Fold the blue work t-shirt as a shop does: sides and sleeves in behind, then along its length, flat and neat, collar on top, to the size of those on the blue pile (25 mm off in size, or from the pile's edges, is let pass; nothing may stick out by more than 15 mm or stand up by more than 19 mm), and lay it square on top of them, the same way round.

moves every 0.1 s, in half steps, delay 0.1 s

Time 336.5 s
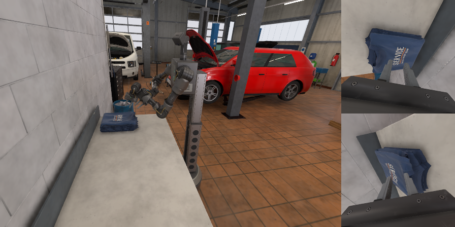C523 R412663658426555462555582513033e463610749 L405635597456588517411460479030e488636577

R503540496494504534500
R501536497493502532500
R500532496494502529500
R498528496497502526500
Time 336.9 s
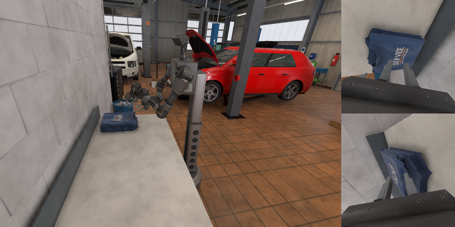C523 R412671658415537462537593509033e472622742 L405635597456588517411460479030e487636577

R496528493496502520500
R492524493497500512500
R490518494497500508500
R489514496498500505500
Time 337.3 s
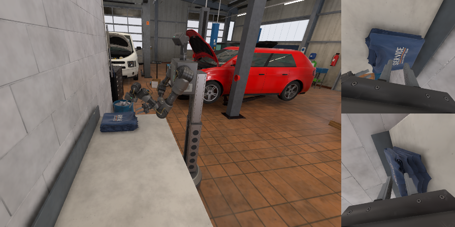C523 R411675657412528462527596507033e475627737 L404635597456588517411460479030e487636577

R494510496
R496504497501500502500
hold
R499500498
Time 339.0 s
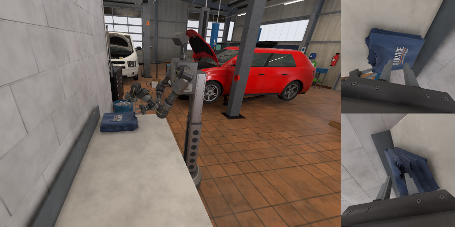C523 R403677655411526462526597506036e471627733 L404635597456588517411460479030e488636577

hold
R500500500500500500493
hold
hold
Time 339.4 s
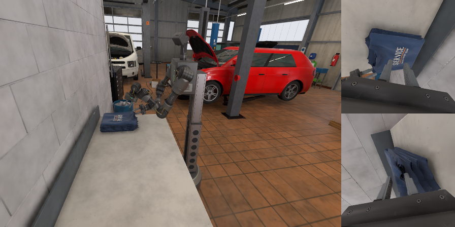C523 R403677655411526462526597506029e471626733 L404635597456588517411460479030e488636577

hold
R502500499500500500492
hold
R500502500500500500493
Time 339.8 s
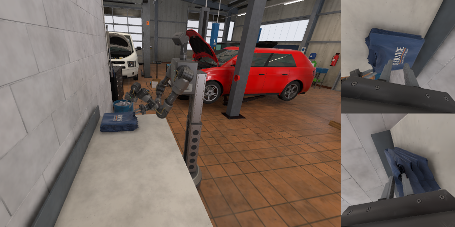C523 R403677655411526462526597506021e471627733 L404635597456588517411460479030e488636577

R500502500
R502502499500500500493
R504504500500500500493
R503506501
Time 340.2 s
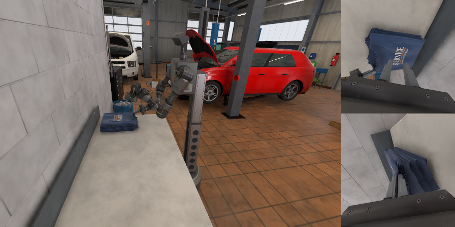C523 R404678655411526462526597506004e472627733 L404635597456588517411460479030e488636577

hold
R500500500
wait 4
R500496500
R500494500501500497500
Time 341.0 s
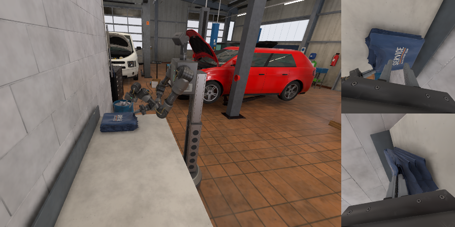C523 R404678655411526462526597506004e472627733 L404635597456588517411460479030e488636577

R500488500502500495500
R500484500503500492500
R499480498502502490500
R499476498503502488500
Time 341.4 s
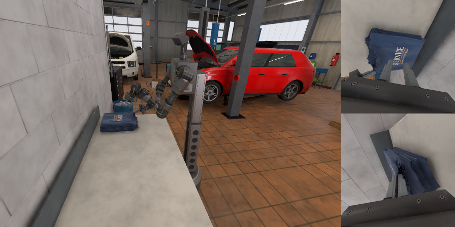C523 R404676655412529462529596507004e471625735 L404635597456588517411460479030e488636577

R498476496503500488500
R496474497503500488500
R496476497502500486500
R496476497504500485500
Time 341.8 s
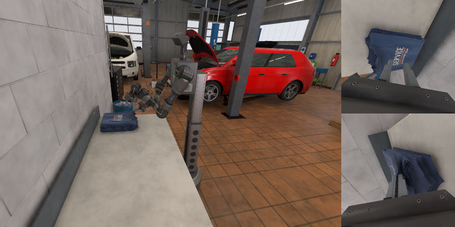C523 R403671654415538464538592508004e467621739 L404635597456588517411460479030e488636577

R495478498504500485500
R496478495502498486500e473470513
R496478495503498488500
R496482495504500489500
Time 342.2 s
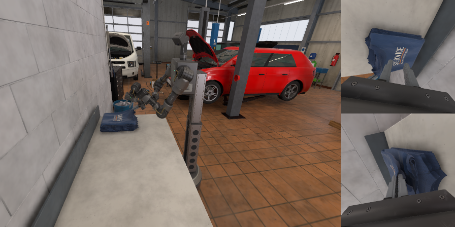C523 R402666654420547464547588510004e462615742 L404635597456588517411460479030e488636577

R496486497503500492500
R497492499
R500496500499500498500
hold
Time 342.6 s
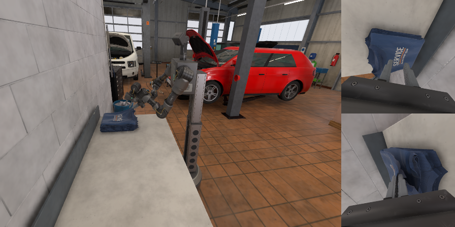C523 R402664653422552465551585512004e460613742 L404635597456588517411460479030e487636577

hold
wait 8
R502500499
R503504501
R505510502502500499500
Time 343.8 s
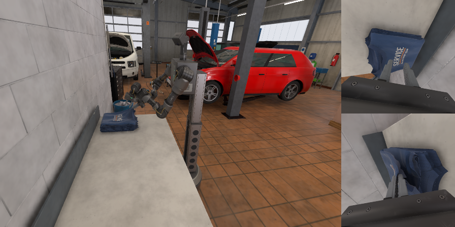C523 R402664653422552465551585511004e461613742 L404635597456588517411460479030e487636577

R508514503
R509516505
R509520505
R509522505
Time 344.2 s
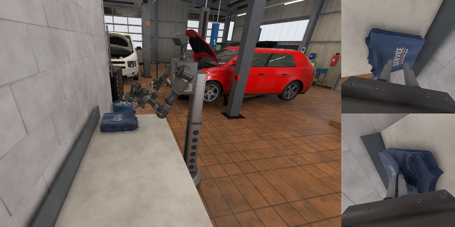C523 R403667654422552465552585512004e462614742 L404635597456588517411460479030e487636577

R507522505
R507522505
R506524504
R504524503
